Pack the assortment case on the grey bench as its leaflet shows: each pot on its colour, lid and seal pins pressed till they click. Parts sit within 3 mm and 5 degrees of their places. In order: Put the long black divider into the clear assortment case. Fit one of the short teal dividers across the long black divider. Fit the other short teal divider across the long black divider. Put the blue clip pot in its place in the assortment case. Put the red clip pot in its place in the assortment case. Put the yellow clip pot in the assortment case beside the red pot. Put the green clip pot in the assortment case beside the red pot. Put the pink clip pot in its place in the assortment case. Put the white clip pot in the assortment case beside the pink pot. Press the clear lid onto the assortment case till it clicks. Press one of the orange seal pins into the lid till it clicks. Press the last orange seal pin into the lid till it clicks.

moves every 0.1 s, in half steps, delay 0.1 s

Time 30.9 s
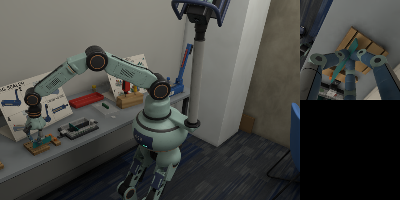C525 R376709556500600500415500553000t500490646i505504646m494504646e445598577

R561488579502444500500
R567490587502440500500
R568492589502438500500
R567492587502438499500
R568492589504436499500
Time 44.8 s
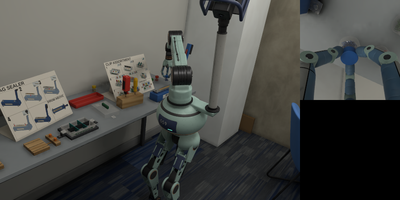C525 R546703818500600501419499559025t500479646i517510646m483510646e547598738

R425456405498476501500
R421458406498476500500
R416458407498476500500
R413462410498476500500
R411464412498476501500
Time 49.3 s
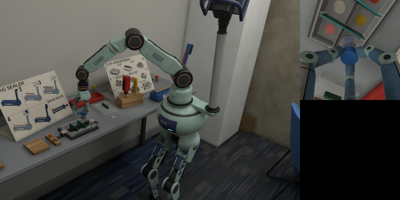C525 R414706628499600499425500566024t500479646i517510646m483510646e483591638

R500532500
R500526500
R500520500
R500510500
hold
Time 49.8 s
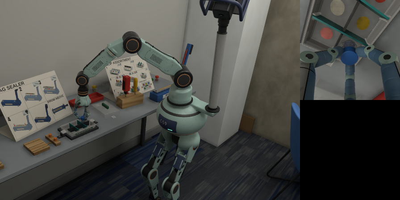C525 R414712628499600499425500566024t500479646i517510646m483510646e481595638

hold
R500504500t500508497i489494495m510494496
Rt500499500i499500500m501500500
R500502500t500498500i502501500m498501500
R500496500t500496500i503502500m497502500
R500478500t500491500i510506500m491505500
R501460504t500491500m491505500
R502454515t500495500i507504500m494503500
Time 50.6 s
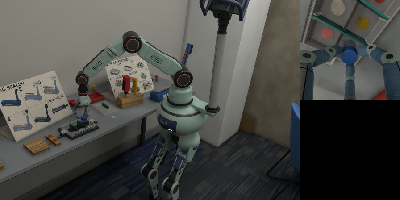C525 R414709628499600499425500566040t500471646i524514647m477514646e483592638

R505458530500502500500i502501500
R510458558500506500500
R517456589502510500500
R522454609502512499500
R525456615500510498500
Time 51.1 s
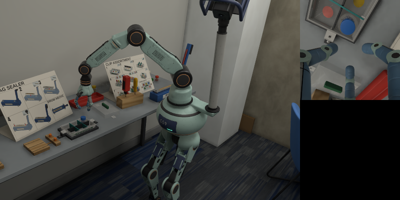C525 R417697644498600500429499570048t500468646i527516647m473516646e489582647

R528458618500510498500
R532458619502510499500
R536460620502508499500
R540462619502508499500
R543464616502506499500
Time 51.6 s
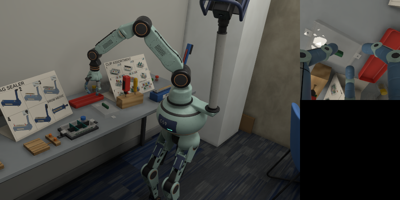C525 R426686677499600500435499576048t500468646i527516647m473516646e497573661

R547466615502506499500
R551466616
R556470613502502499500
R563476611
R570482608502498499500
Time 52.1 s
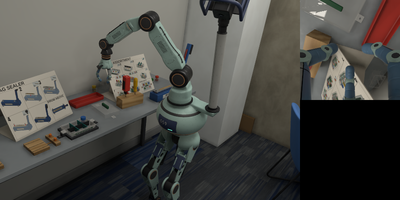C525 R440677708499600501438499579048t500468646i527516647m473516646e506568673

R575486605502496499500
R579488602502494499500
R586494600502492499500
R589498597502490499500
R590502593502490499500
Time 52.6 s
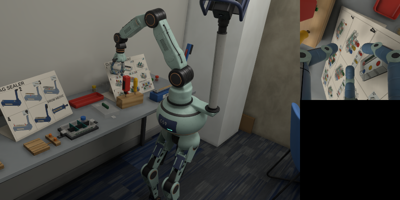C525 R462674737499600502434498575048t500468646i527516647m473516646e515566684

R591504591502490499500
R593506591502488499500
R593510591502488499500
R591514591502488499500
R590514593502488499500
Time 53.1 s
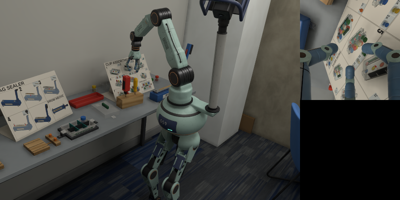C525 R487675762499600502427497568048t500468646i527516647m473516646e523567697

R592518593502490499500
R591522591502490499500
R589524590502490499500
R586528592502490499500
R581534595502492499500
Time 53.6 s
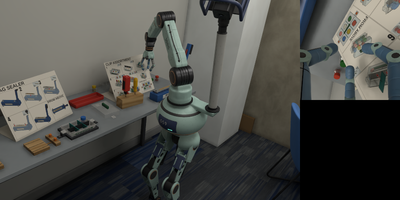C525 R512681787499600503420497560048t500468646i527516647m473516646e532575715

R575538597504494499500
R565546603
R552552606502502499500
R531562607502508499500
R511568606504512499500
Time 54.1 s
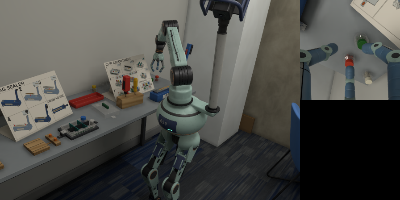C525 R530693815499600503419497558048t500468646i527516647m473516646e540597736

R499566595504514499500
R496556575504512501500
R495542546504508501500
R495530521
R494516507502502500500
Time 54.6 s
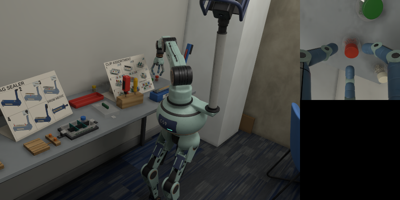C525 R530707834500600505425496566048t500468646i527516647m473516646e541624748

R497504503
hold
hold
R500512502502500499500t500505500i496497500m504498500
R499522504
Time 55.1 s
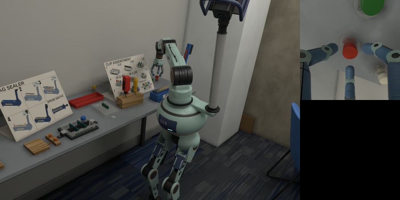C525 R530708835499600506425496566047t500468646i527516647m473516646e541625748

R499524504t500505500i495497500
R501518504t500505500i495498500m504498500
R500510502t500505500i495498500
R500504500t500505500i495497500m504498500
Rt500505500i495497500m504498500
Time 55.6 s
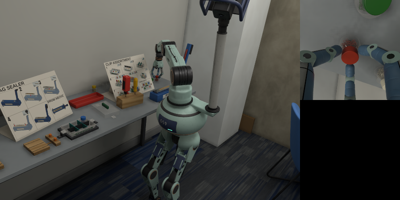C525 R530713836500600506425496566032t500477646i520512647m479513646e541628748

Rt500505500i495497500m504498500
Rt500501500i498499499m500499500
Rt500506497i491494495m508495496
Rt500512494i483490491m515491492
Rt500517492i479487488m520489489
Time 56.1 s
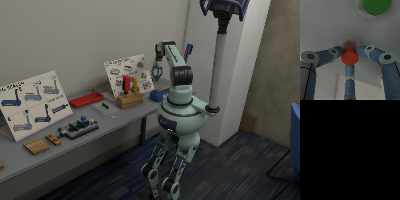C525 R530713836500600506425496566026t500480646i517511647m481511646e541628748

Ri480488488
Rt500513494i484489491m516491492
Rt500511495i487491493m513493494
hold
R500498500
R500488498
R500474492
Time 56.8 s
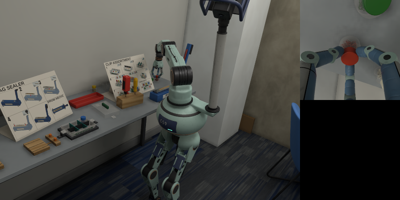C525 R530712835500600507425496566025t500480646i517510647m481511646e541627748

R498464475500506500500
R500456452500514502500
R498444427500520502500i486490492m514493493
R496432408500524502500t500514494i484489491m516491492
R491428397500528502500t500515493i482488489m518490491
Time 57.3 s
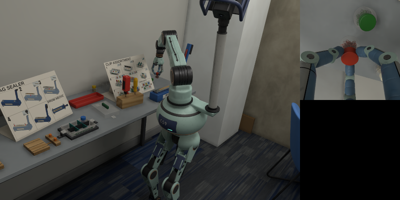C525 R529699820499600507435494576025t500480646i517510646m481511646e540600738

R481432394498530501500t500516492i481487488m519490490
R467440395498528501500
R450448395498528501500
R435458397498528501500
R425466403498526501500
